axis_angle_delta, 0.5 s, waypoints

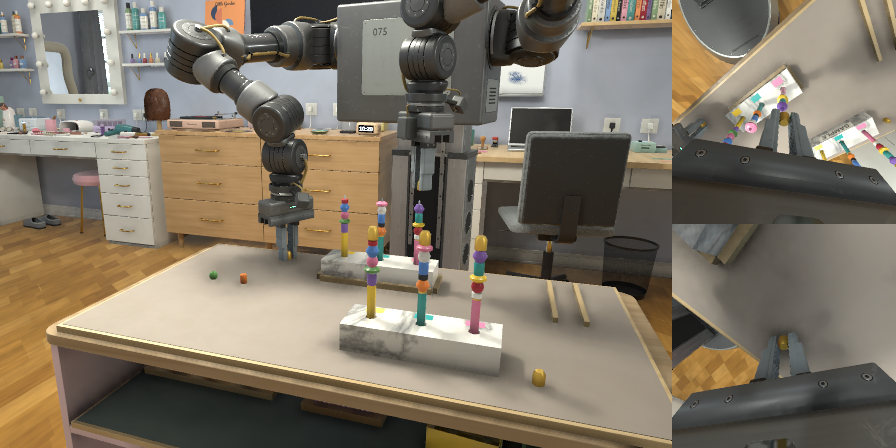R 399 -150 25, -2 -1 -100, 93 -36 -1, 14. L 407 143 204, 0 0 -100, 64 77 0, 14. Base. Camera 1245 423 355, -85 -46 -25, -48 88 0

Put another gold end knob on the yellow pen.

right position: 0.3 1.9 5.7; rotation: 0.01 0.00 -1.00 4.4; gripper: 1.2
left position: 0.0 0.0 0.0; gripper: 1.2
base: 0.0 0.0 0.0
